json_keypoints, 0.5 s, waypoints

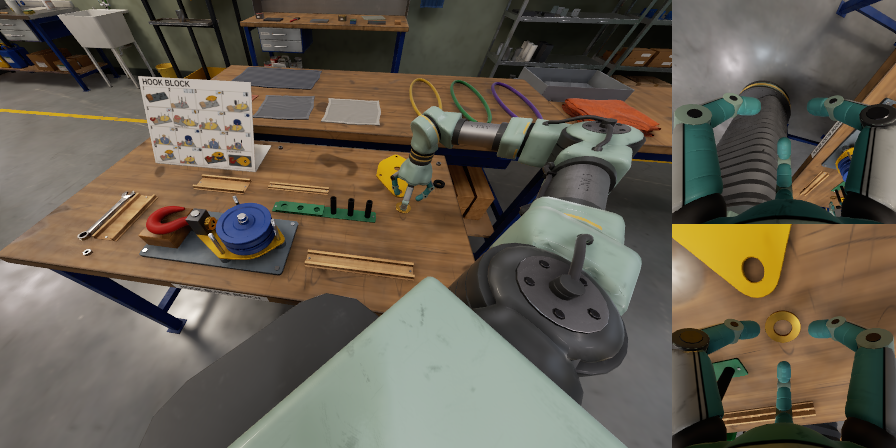R 366 -543 859, 0 0 -100, -100 1 0, 60, tips 0 -38 139, 33 19 139, -33 19 140. L 414 408 1056, 0 0 -100, 100 9 0, 57, tips 0 36 138, 32 -18 138, -32 -18 138. Base. Head -37 50. Camera 85 -47 1361, 51 -39 -77, -60 -80 0
{"right": {"points": [366.2, -543.5, 978.8, 405.9, -543.3, 858.8, 326.2, -542.5, 858.8], "thumb": [0.0, -37.6, 139.4], "index": [33.0, 18.8, 139.2], "middle": [-32.8, 18.9, 139.7]}, "left": {"points": [414.4, 408.9, 1175.6, 452.6, 412.0, 1055.5, 376.1, 404.9, 1055.6], "thumb": [0.0, 36.3, 137.9], "index": [31.8, -18.0, 138.1], "middle": [-31.8, -17.9, 137.7]}, "base": [0.0, 0.0, 0.000], "head": [-0.646, 0.871]}

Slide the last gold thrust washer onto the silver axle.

{"right": {"points": [367.2, -541.8, 940.8, 400.8, -541.2, 820.8, 333.7, -541.5, 820.8], "thumb": [0.0, -31.3, 132.7], "index": [26.8, 15.4, 132.8], "middle": [-26.9, 15.8, 132.7]}, "left": {"points": [414.5, 409.3, 1175.4, 452.6, 412.3, 1055.3, 376.3, 405.2, 1055.4], "thumb": [0.0, 36.3, 138.0], "index": [31.8, -18.1, 138.2], "middle": [-32.4, -17.8, 137.9]}, "base": [0.2, 0.2, 0.000], "head": [-0.645, 0.871]}
